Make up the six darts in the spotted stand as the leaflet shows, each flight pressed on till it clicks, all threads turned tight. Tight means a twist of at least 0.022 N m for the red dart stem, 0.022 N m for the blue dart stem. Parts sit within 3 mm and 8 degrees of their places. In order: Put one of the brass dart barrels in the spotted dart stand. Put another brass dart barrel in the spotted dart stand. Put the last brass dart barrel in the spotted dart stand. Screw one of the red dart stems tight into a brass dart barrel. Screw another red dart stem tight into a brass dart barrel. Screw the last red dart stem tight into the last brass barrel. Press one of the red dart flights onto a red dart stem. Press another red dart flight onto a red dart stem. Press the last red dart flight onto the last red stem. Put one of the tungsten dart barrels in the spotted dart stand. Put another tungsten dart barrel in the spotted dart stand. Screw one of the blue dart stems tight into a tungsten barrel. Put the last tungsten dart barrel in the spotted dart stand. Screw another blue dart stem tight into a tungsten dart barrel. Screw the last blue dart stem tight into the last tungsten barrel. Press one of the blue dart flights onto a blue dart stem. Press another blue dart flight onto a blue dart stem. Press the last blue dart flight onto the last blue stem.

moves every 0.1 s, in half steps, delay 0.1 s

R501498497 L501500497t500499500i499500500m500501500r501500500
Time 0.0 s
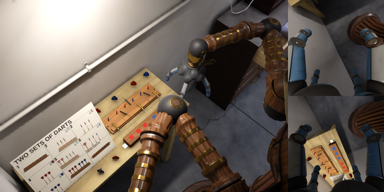C557 R565804463500600500459500409195t500390679i609500679m500609679r391500679e658747507 L499793285500600500541500591195t500609679i610500679m500390679r390500679e534728382

Rt500506500i494500500m500494500r506500500 Lt500494500i494500500m500506500r506500500
Rt500512500i489500500m500489500r511500500 Lt500488500i488500500m500512500r512500500
Rt500511500i489500500m500489500r511500500 Lt500489500i488500500m500512500r512500500
Rt500508500i489500500m500489500r511500500 Lt500492500i489500500m500511500r511500500
Rt500505500i489500500m500489500r511500500 Lt500495500i489500500m500511500r511500500
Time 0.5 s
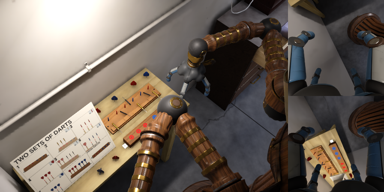C557 R565804463500600500459500409175t500403679i597500679m500597679r403500679e658748507 L499794285500600500541500591174t500597679i596500679m500404679r404500679e534728382

Rt500505500i489500500m500489500r511500500 Lt500495500i489500500m500511500r511500500
Rt500506500i489500500m500489500r511500500 Lt500494500i489500500m500511500r511500500
Rt500507500i489500500m500489500r511500500 Lt500492500i489500500m500511500r511500500
Rt500508500i489500500m500489500r511500500 Lt500492500i489500500m500511500r511500500
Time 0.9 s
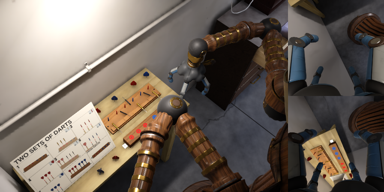C557 R565804463500600500459500409153t500410679i583500679m500583679r417500679e658748507 L499793285500600500541500591153t500589679i583500679m500417679r417500679e534728382

Rt500509500i489500500m500489500r511500500 Lt500491500i488500500m500512500r512500500
Rt500509500i489500500m500489500r511500500 Lt500491500i488500500m500512500r512500500
Rt500509500i488500500m500488500r512500500 Lt500491500i488500500m500512500r512500500
Rt500509500i488500500m500488500r512500500 Lt500491500i488500500m500512500r512500500
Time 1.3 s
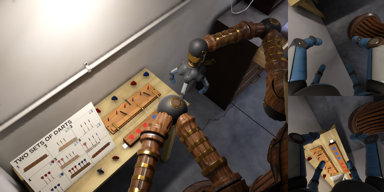C557 R565804463500600500459500409128t500422679i570500679m500570679r430500679e658748507 L499793285500600500541500591126t500578679i568500679m500432679r432500679e534728382

Rt500509500i488500500m500488500r512500500 Lt500491500i488500500m500512500r512500500
Rt500511500i487500500m500487500r513500500 Lt500489500i488500500m500512500r512500500
Rt500512500i487500500m500487500r513500500 Lt500488500i487500500m500513500r513500500
Rt500512500i487500500m500487500r513500500 Lt500488500i487500500m500513500r513500500
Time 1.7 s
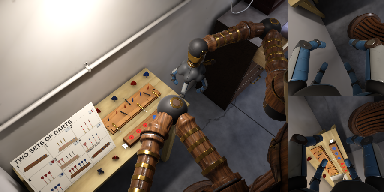C557 R565804463500600500459500409100t500435679i554500679m500554679r446500679e658748507 L499793285500600500541500591099t500565679i554500679m500446679r446500679e534728382

Rt500513500i487500500m500487500r513500500 Lt500487500i487500500m500513500r513500500
Rt500513499i487500499m500487499r513500499 Lt500487500i487500500m500513500r513500500
Rt500513499i487500499m500487499r513500499 Lt500487500i487500500m500513500r513500500
Rt500513500i487500500m500487500r513500500 Lt500487500i487500500m500513500r513500500
